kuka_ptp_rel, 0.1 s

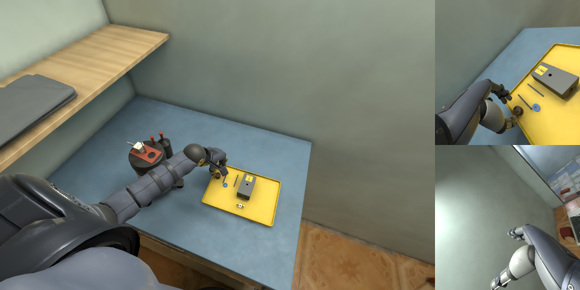R joints 31 120 19 130 -105 68 -15, 427 -342 1634, 94 33 -6, 31 -93 -20, 96, tips 15 -12 123, 21 106 124, 4 106 125, -13 107 122, -28 104 102. L joints 6 28 -16 92 21 -53 13, 522 283 886, 0 0 -100, -100 8 0, 34, tips 15 -22 124, 23 -72 126, 6 -71 125, -10 -41 66, -21 -39 59. Torso joints 891. Base. Head 31 50. Camera 116 40 1599, 55 33 -76, 51 -86 0

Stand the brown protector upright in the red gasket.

R: PTP_REL {A1 0.06, A2 0.05, A3 0.06, A4 0.04, A5 0.08, A6 0.05, A7 0.02}
L: PTP_REL {A1 -0.03, A2 -0.14, A3 -0.06, A4 -0.31, A5 -0.10, A6 0.33, A7 -0.05}
L: GRIP(34.1)
